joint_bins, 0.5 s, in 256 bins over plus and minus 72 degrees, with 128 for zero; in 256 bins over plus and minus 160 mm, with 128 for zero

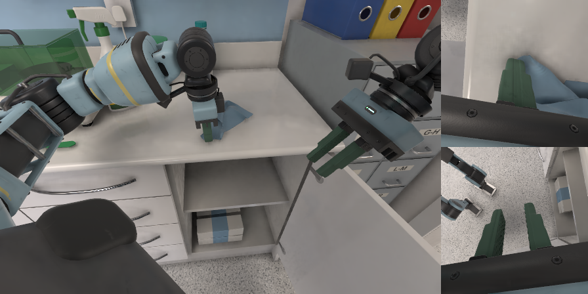R joints 124 3 -70 61 -65 99 -72, 514 73 953, -43 39 -82, 68 73 -1, 26. L joints 111 60 -63 109 85 -103 3, 510 335 884, 9 0 -100, 67 74 6, 0. Torso joints 296. Head 39 41. Camera 212 53 1205, 59 47 -66, 63 -78 0

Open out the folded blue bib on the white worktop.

128 128 128 128 128 128 128 59 133 126 131 127 132 122 129 0 128 128 128
